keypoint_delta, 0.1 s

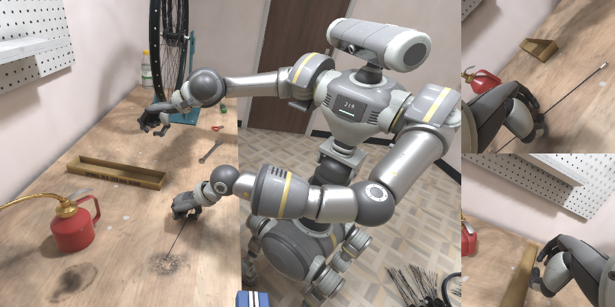R -180 353 600, -24 94 -25, -95 -17 24, 5, tips 14 26 90, 15 52 92, 6 37 62, -8 34 56, -18 33 50. L -56 532 472, 0 100 0, 97 0 -23, 4, tips 14 -27 91, 15 -51 92, 6 -37 62, -8 -34 55, -18 -33 50. Camera 1413, 7 54 84, 99 -13 0

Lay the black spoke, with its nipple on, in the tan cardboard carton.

R500500500496499501504501499t500500500i500499500m500500500r500500500l500500500 L500486500t500500500i500500500m500500500r500500500l501500499
